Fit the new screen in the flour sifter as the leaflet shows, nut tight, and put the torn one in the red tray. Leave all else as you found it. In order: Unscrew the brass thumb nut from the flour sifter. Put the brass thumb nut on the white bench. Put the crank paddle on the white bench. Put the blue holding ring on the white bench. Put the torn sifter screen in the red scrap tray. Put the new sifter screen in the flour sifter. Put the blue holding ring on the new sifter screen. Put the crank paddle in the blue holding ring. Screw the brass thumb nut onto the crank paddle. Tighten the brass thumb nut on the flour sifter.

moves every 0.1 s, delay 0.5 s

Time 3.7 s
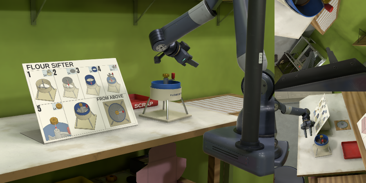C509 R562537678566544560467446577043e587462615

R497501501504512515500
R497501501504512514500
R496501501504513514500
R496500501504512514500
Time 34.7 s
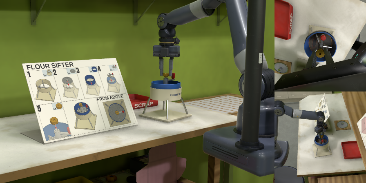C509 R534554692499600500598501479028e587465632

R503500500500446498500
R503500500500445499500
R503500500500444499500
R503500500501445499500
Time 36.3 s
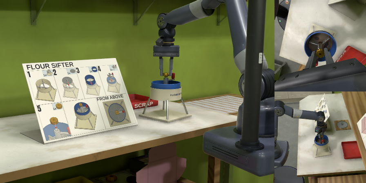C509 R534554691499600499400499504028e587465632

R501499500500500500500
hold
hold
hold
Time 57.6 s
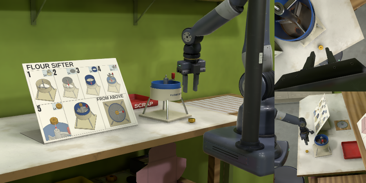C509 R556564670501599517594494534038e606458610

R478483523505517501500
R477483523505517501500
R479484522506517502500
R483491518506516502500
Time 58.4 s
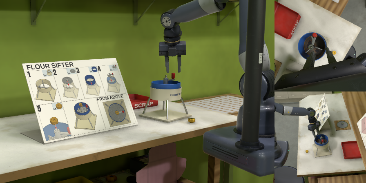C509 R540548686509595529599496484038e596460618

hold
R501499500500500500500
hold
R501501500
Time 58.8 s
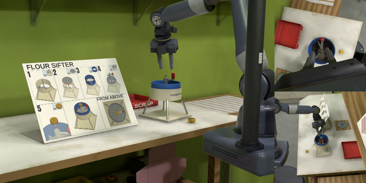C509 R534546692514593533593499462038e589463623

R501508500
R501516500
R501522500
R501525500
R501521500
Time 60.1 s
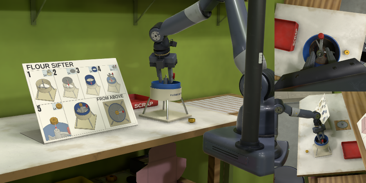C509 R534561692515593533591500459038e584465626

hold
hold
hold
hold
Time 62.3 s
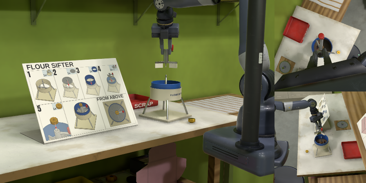C509 R533529687506593536599500484020e596460616

R495516467499482500500
R496517468499482500500
R496519471500482500500
R496521474500481500500
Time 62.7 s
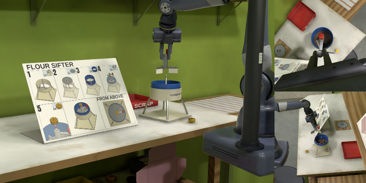C509 R531534673495593537599500513020e603458610

R497523476500481500500
R497524478499482500500
R498526481499482500500
R498528484500481500500
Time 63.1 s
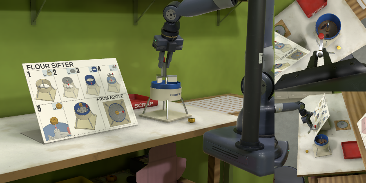C509 R529542659486593534592500539020e609458606

R498529486500481500500
R499531489500481500500
R499533492499482500500
R500532494499483500500
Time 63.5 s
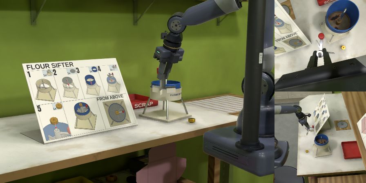C509 R527552648477593529578500563020e611458605

R500527496500486500500
R500521499500489500500
R501517500500493500500
R501513500
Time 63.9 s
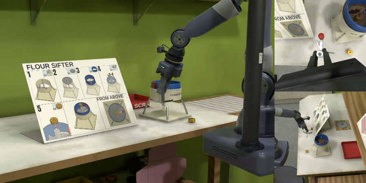C509 R526566643470593521557500582020e607458606

R501506499
hold
R501499500
hold
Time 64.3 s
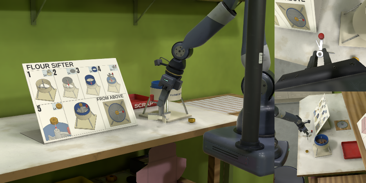C509 R525578642467593514540500592020e598459610

R501500500
R501505500
R501510500
R500509500
R500506500
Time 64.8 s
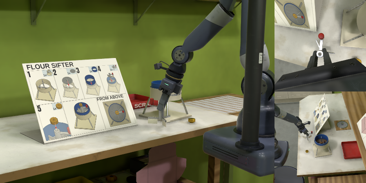C509 R525580642467593514539500592020e595460612

R501503500
hold
hold
hold
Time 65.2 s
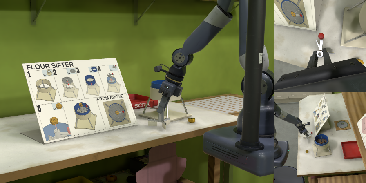C509 R526583641467593514539500592020e592460613

R501501500500500499518
hold
hold
R501499501
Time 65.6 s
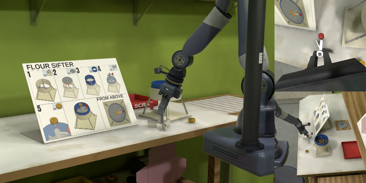C509 R525585641466593515539500592020e591461613

hold
hold
hold
hold
R501487500
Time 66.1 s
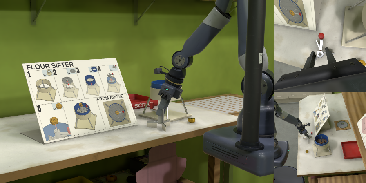C509 R525585641466593515539500592038e590461614

R501473501500500500488
R502461504500504501500
R504456510500508501500
R509457522500511501500
R513463535500513500500
R516469544501513500500
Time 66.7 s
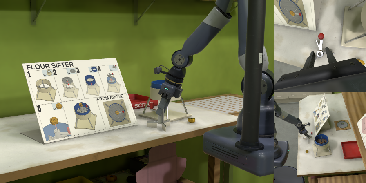C509 R525583642467593515539500592038e592460613

R518476548501512500500
R519480551501512501500
R519483552501513501500
R519488553501513500500
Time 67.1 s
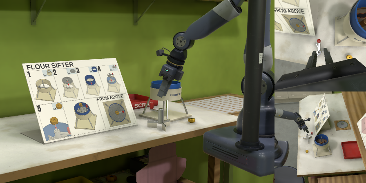C509 R527565646467593518548500588026e607458607

R519494554501513500500
R519500552501512500500
R517504548501511500500
R513505538501509500500
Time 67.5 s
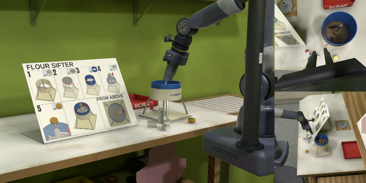C509 R535553669470592525565501576026e609458606

R510505526501506500500
R506504513501503500500
hold
hold
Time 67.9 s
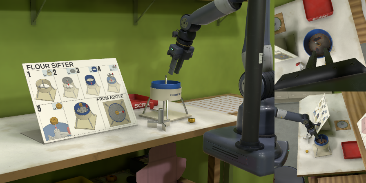C509 R542550689474592530577501564026e605458612

hold
hold
R500506500
R500514501
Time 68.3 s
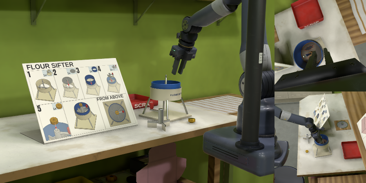C509 R546552701477592533582500557026e602459619

R500520501
R501521500
R501517500
R501512500
R501506499
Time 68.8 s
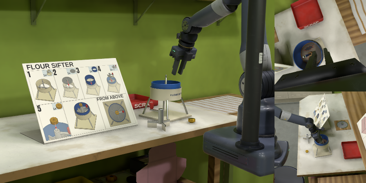C509 R546554701477592533582500557026e601460620

hold
hold
R500499500500500500474
hold
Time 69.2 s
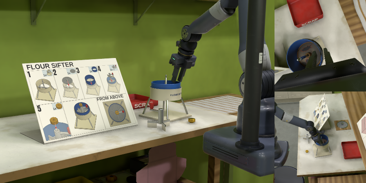C509 R546562701477592533583500556026e599461623

hold
R501500500
hold
hold
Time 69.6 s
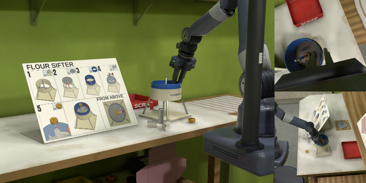C509 R546563701477592533583500556026e599461623

hold
hold
R501488500
R501476500
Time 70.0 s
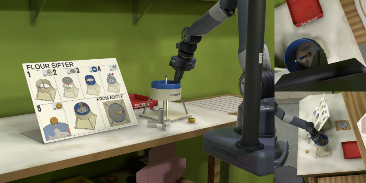C509 R546563701477592533583500556004e599461624

R501468499
R501465500
R501463500
R501463500500501500500
R504464503501503500500
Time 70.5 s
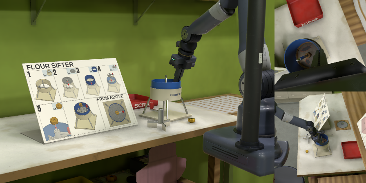C509 R546560701478592533583500556003e599461623

R508468506500504501500
R516478513500504501500
R524489519500505500500
R530501525500506500500
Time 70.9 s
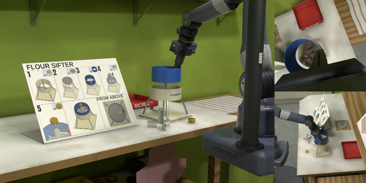C509 R546545701478592533582500557003e603459617

R535509529500505500500
R537515530500505500500
R536519529500506500500
R532527526501506499500
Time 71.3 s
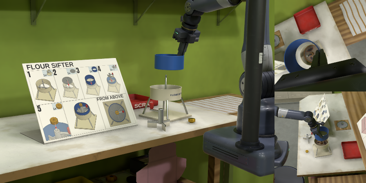C509 R551533705479591535586500552003e606459614

R526534521501506500500
R519542515500506500500
R512546510500506500500
R505548504500506500500
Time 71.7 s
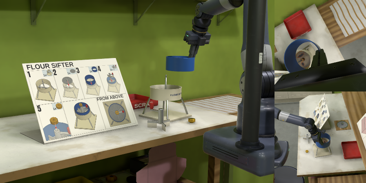C509 R566538718482592536589501545003e605459619

R502548501500505500500
R500546499501504500500
R500542499500504501500
R500531499500503501500
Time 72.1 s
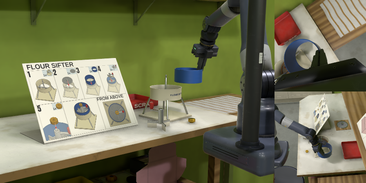C509 R576554726485592537593500536003e605462629

R501522499
R500509499
hold
R501499499500500500500
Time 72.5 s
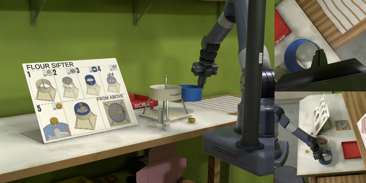C509 R577575727488591539596500529003e602466640

hold
R500500500
R500505500
R500510499
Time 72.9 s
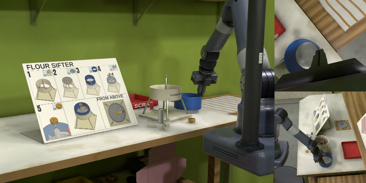C509 R577583727489591539596500527003e600469646

R500510499
R500507499
hold
hold
R501500500
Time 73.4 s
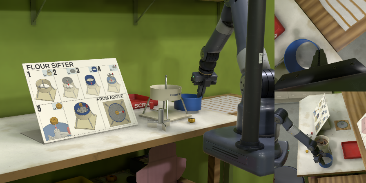C509 R577585727489591539596500527003e599470648

hold
R501500500500500500523
hold
hold
hold
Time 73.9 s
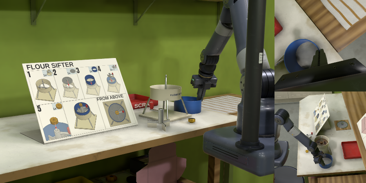C509 R577587727489591539596500527003e599470649

hold
hold
R500488499
R500475499500500500514
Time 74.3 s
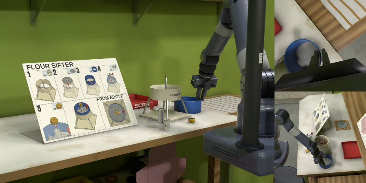C509 R577588727489592539596500527023e599470649

R497463497500497500500
R493456494500493500500
R485456487501491500500
R476459480501490500500
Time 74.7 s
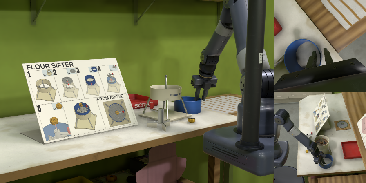C509 R577586727489592539596500527026e599470648

R469466475500490500500
R466470473500490501500
R465473472500490501500
R463475470500490500500
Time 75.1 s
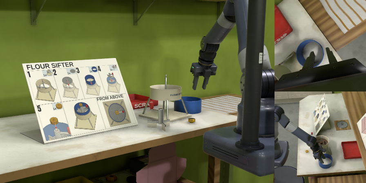C509 R575570725486591538594500533040e601465640

R461480469500490500500
R461486469500490501500
R462492469500490501500
R464497471500491501500
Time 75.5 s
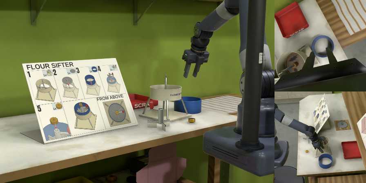C509 R559555713480591536587500549040e603460623

R473500479500494501500
R481501485500495500500
R491501492
hold
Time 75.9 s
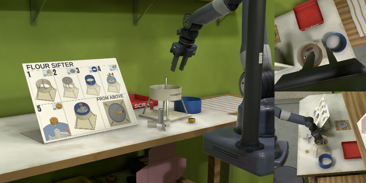C509 R544548701475591534580500560040e603459618

hold
R500511500
R500523500500500501500
R500531500
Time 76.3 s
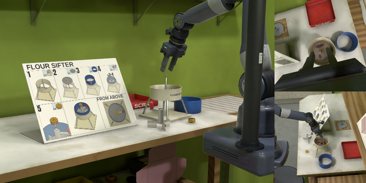C509 R533548692472591532574499567040e601459616

R501533500
R501534500
R501533500
R501528500
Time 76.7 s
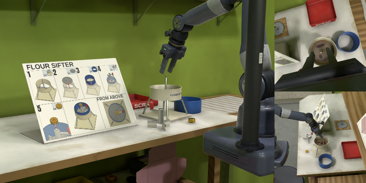C509 R533552692472591532574500567040e601459616

R500521500
R501511499
hold
R501499500
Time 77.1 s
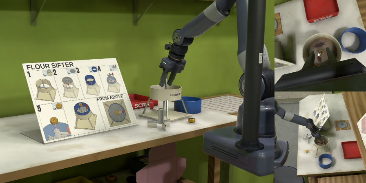C509 R533566692472591532574500567040e596461622

R500499500500500500460
hold
hold
R501500500
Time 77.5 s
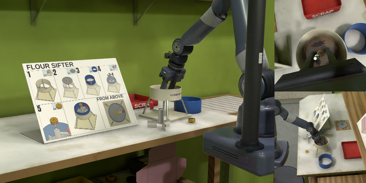C509 R533574692472591532575500567040e592463627

hold
hold
hold
hold
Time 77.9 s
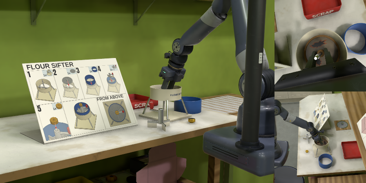C509 R533574692472591532575500567025e592463627

R500491500
R500482500
R501475499
R501474499
R501474500
R500474500
R501474499
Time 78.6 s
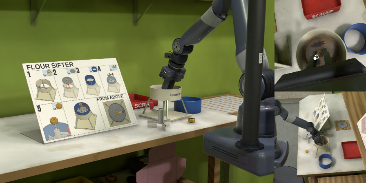C509 R533573692472591532575500567023e592463626

R501473499
R501475499
R500474500
R499472504500501500500
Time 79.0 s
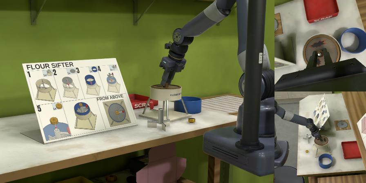C509 R533562692472591532574500567023e597461621

R496472508
R491483516500501500500
R486499525500501500500
R480514534500501500500
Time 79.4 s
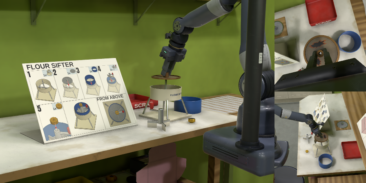C509 R533550692472591531574500567023e601459616

R477523539
R476527541500502501500
R476527540
R476527540501501500500
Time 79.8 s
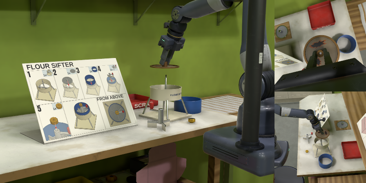C509 R531541695472591532575500566023e601459617

R476527541501501500500
R475528542
R476527541501501501500
R477527540
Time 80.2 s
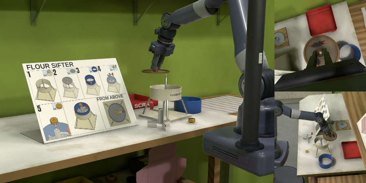C509 R520551714473591531577501564023e585468636

R476527541501501501500
R477525539501502501500
R479523536
R484517527
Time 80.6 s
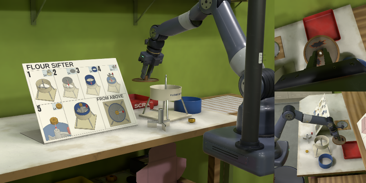C509 R510563730474591532577500564023e576478649

R489512519
R495505509
R499501503
hold
